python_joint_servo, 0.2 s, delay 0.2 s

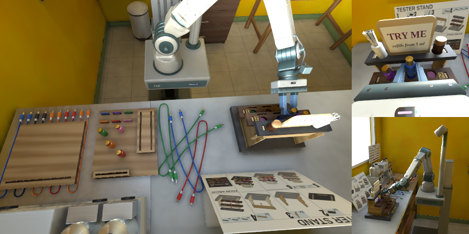R joints -85 33 -20 108 -79 46 130, 432 460 190, 88 2 -48, 2 -100 0, 27. Torso joints 501. Base. Camera 669 1 740, -40 3 -92, 6 100 1
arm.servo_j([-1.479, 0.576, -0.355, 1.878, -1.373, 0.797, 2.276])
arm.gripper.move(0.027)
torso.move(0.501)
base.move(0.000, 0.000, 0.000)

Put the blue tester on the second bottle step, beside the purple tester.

arm.servo_j([-1.479, 0.602, -0.356, 1.873, -1.383, 0.791, 2.311])
arm.gripper.move(0.000)
